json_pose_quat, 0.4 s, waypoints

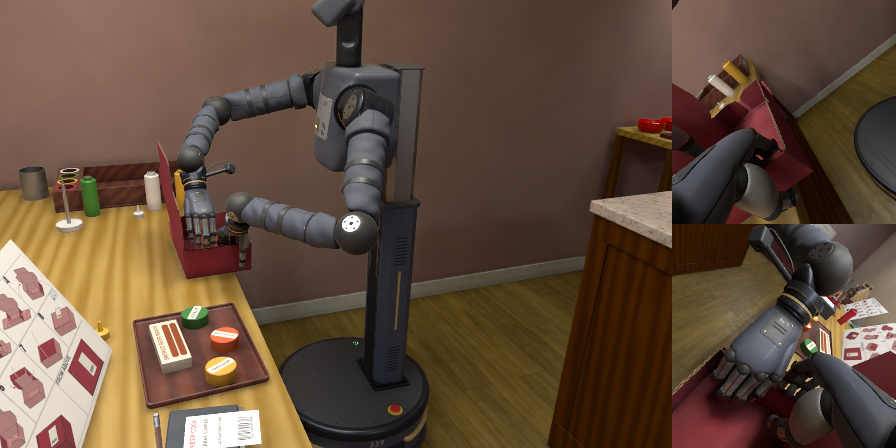R 462 106 873, 1 4 -100, -9 100 4, 33, tips 15 23 125, 21 72 126, 4 70 125, -12 72 121, -28 73 109. L 380 126 815, 1 -3 -100, -6 100 -3, 25, tips 14 -28 124, 21 -67 126, 4 -67 125, -12 -68 121, -27 -70 109. Base. Camera 554 1522 1480, -28 -88 -37, -96 29 2
{"right": {"position": [0.462, 0.106, 0.873], "rotation": [0.004, -0.045, 0.999, 0.019], "gripper": 0.033, "thumb": [0.015, 0.023, 0.125], "index": [0.021, 0.072, 0.126], "middle": [0.004, 0.070, 0.125], "ring": [-0.012, 0.072, 0.121], "little": [-0.028, 0.073, 0.109]}, "left": {"position": [0.380, 0.126, 0.815], "rotation": [0.002, -0.032, 0.999, -0.016], "gripper": 0.025, "thumb": [0.014, -0.028, 0.124], "index": [0.021, -0.067, 0.126], "middle": [0.004, -0.067, 0.125], "ring": [-0.012, -0.068, 0.121], "little": [-0.027, -0.070, 0.109]}, "base": [0.000, 0.000, 0.000]}

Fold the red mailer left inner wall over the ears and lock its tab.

{"right": {"position": [0.463, 0.096, 0.870], "rotation": [-0.001, -0.045, 0.999, 0.000], "gripper": 0.040, "index": [0.022, 0.070, 0.126], "middle": [0.002, 0.085, 0.130], "little": [-0.027, 0.074, 0.109]}, "left": {"position": [0.382, 0.127, 0.836], "rotation": [0.001, -0.032, 0.999, -0.016], "gripper": 0.030, "thumb": [0.015, -0.023, 0.124], "index": [0.021, -0.070, 0.126], "middle": [0.004, -0.071, 0.125], "ring": [-0.012, -0.071, 0.121], "little": [-0.028, -0.073, 0.109]}}
